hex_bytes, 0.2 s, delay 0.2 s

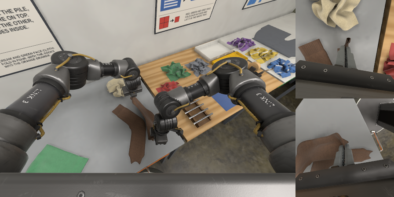R 45 658 214, -12 99 1, 8 2 -100, 4. L -102 658 501, -11 95 31, 94 0 34, 4. Base. Head 0 54. Camera 1561, 0 81 58, 100 0 0

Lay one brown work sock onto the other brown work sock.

71D8A080E80E7C3861F327D16FD7D97F57ED829F27800800800800800
